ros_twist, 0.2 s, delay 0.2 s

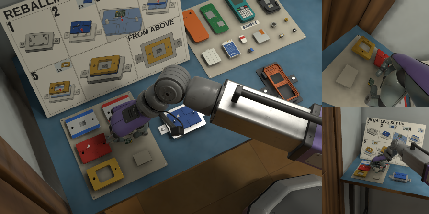R 643 406 13, -1 0 -100, 38 92 0, 8, tips 17 28 103, 18 66 105, 6 37 87, -8 31 78, -18 32 71. Base. Camera 360 587 931, 29 -30 -91, -65 -76 4

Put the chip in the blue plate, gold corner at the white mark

twist: {linear: {x: 0.000, y: 0.000, z: -0.028}, angular: {x: 0.00, y: 0.00, z: 0.00}}
gripper: {position: 0.008}
thumb: {thumb_x: 0.000, thumb_y: 0.000, thumb_z: 0.000}
index: {index_x: 0.000, index_y: 0.000, index_z: 0.000}
middle: {middle_x: 0.000, middle_y: 0.000, middle_z: 0.000}
ring: {ring_x: 0.000, ring_y: 0.000, ring_z: 0.000}
little: {little_x: 0.000, little_y: 0.000, little_z: 0.000}
cmd_vel: {linear: {x: 0.000, y: 0.000}, angular: {z: 0.00}}
